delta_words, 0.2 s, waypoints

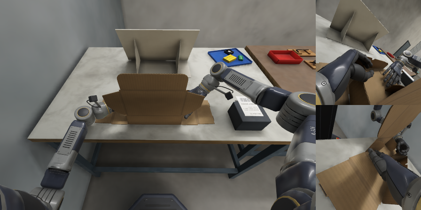R 152 553 414, -10 100 -3, -89 -10 -45, 29, tips 56 104 74, 26 144 97, 4 152 103, -17 145 98, -40 123 85. L -85 475 431, 97 22 -2, -5 13 -99, 12, tips 18 -34 124, 24 -61 126, 8 -61 125, -10 -41 65, -21 -40 58. Base. Head 0 50. Camera 1326, 0 77 64, 100 0 0

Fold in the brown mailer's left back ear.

R left 19 down 2 near 3 tipnear 3 ccw 7 tipright 1 open 1t500500500i500501499m500501499r499500500l500500500 L right 1 down 9 near 1 tipnear 1 tipright 1 open 3t497504500i500501500m498501499r500500500l500500500 B500500500
